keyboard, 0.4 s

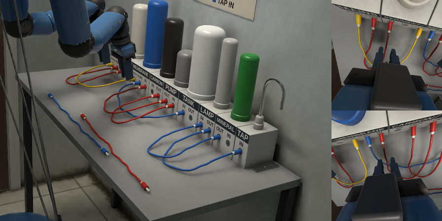R -90 582 1719, 22 97 13, 52 0 -85, 22. L -190 581 1884, 18 98 11, 52 0 -85, 22. Base. Camera 684, 3 38 92, 100 -9 0

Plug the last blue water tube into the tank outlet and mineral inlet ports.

B -1 -67 -0.1
